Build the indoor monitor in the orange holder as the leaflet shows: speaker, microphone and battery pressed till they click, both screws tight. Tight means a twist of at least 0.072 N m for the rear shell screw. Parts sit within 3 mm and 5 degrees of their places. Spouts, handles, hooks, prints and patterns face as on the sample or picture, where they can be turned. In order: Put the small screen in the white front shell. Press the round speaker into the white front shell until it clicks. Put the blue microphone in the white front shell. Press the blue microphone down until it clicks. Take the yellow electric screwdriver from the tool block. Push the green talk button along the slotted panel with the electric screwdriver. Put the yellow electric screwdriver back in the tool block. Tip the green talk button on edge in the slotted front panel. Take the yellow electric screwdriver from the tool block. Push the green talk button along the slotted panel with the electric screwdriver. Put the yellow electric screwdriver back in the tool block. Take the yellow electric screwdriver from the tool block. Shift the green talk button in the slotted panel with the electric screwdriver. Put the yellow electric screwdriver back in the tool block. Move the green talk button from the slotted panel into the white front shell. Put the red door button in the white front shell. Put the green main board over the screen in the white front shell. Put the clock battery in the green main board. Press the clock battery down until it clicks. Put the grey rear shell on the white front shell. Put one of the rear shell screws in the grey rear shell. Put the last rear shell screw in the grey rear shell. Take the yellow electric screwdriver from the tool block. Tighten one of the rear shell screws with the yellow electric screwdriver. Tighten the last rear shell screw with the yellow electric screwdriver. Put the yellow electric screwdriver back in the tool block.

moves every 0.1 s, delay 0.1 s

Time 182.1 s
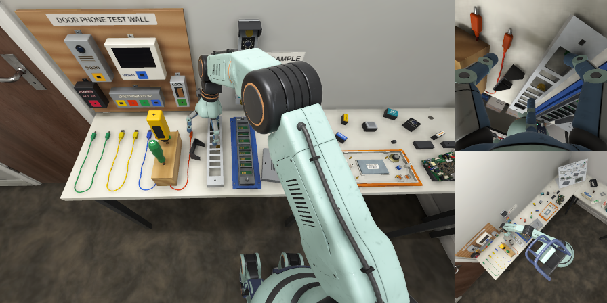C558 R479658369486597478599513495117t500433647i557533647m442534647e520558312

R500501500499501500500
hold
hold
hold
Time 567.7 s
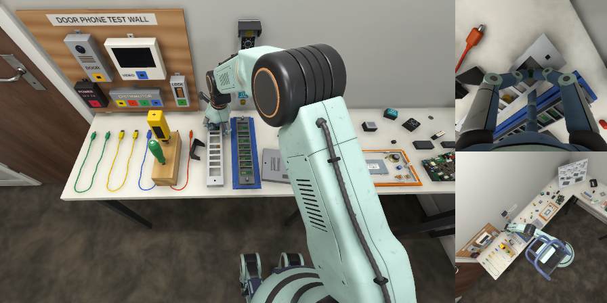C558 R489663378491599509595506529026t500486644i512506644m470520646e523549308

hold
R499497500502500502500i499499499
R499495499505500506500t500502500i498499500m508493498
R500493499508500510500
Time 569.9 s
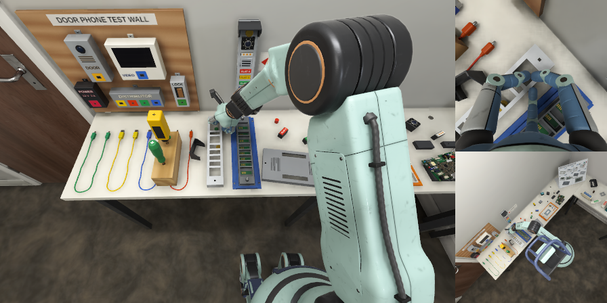C558 R490657379463585536591525534018t500490644i507505643m473520646e532537303

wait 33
R499497499t500496501i504502501m503494498
R499494499499500500500t500478504i519511504m493500500
R498492498496500497500t500463504i536521505m481507501
R499492498494500494500t500463502i538521502m477512501
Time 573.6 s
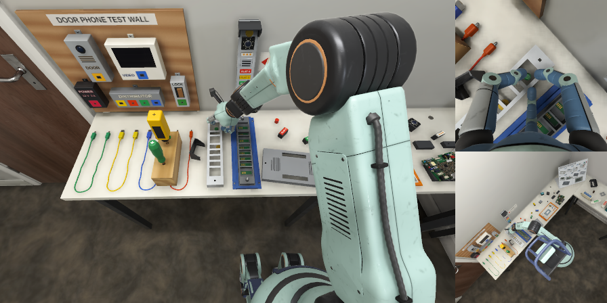C558 R490655379463586535591525534036t500477647i517510646m471518646e532537302

R499493499491500491500t500473499m483509500
R498494499489500489500t500486498
R498495500488501487500i505503499
R498495500488501487500
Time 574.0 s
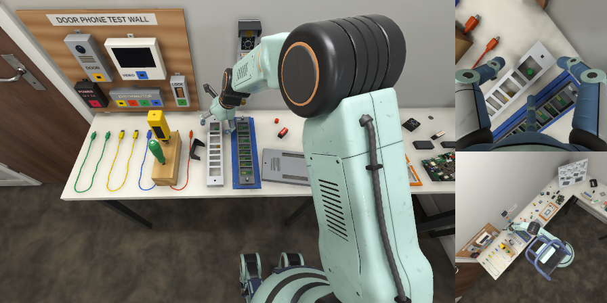C558 R489653378475594522593517532097t500443647i549528647m451529647e530537302

R498495500489501487500
R498496500489501488500
R498496500490500490500
R498497500492500492500
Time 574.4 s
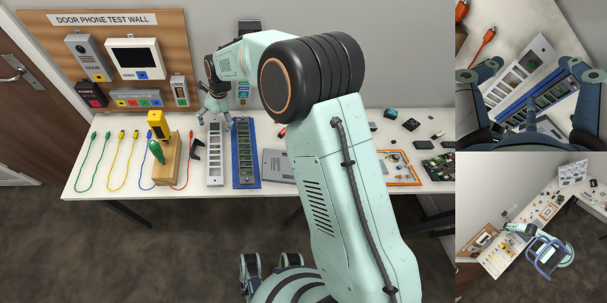C558 R489650377495600504596503529099t500442646i550529646m450529647e523545306

R499498500496500495500
R499499500499500498500
hold
R500500500
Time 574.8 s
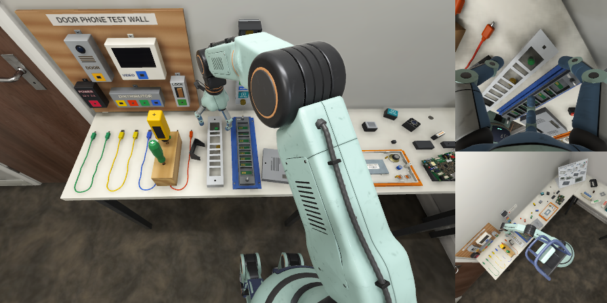C558 R489650377500600500596500528099t500442646i550529646m450529647e522548307

hold
Rt500497501i503502501m497502501
Rt500489502i509506502m490505502
Rt500484502i516509501m484509501
Rt500480499i516509499m483509499
Rt500488498i511506498m489507498
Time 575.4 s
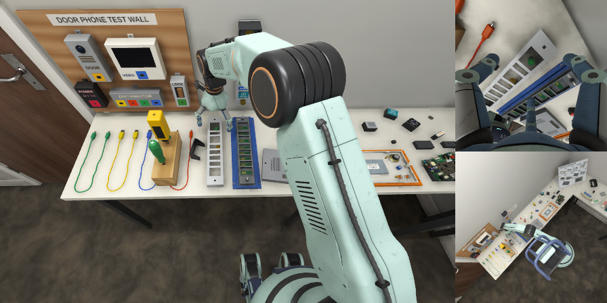C558 R489650377500600500596500528129t500428648i563536648m437536648e522548307

Rt500493499
Rt500497499
Rt500499500i501501500
Rt500505500i495497500m504497500
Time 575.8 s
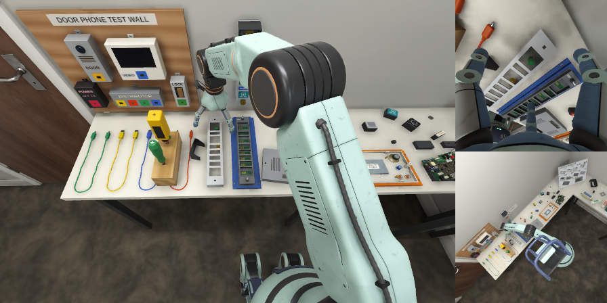C558 R489650377500600500596500528142t500418647i570540646m430541647e522548307

R500501500t500513500i489494500m511494500
Rt500512500i490494500m510494500
Rt500509500i490494500m510494500
Rt500506500i490494500m510494500
